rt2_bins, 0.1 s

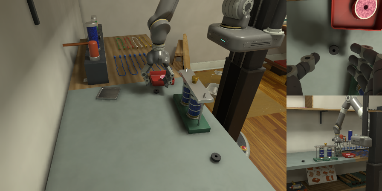R 522 113 73, 0 0 -100, -99 12 0, 70, tips 0 -47 176, 30 46 178, 0 46 178, -30 46 178. Base. Camera 781 907 548, -19 -81 -56, -97 23 -1

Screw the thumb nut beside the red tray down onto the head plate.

0 128 128 128 129 128 128 136 128 128 128 128 128 128 128 128 128 128 128 128 128 128 128
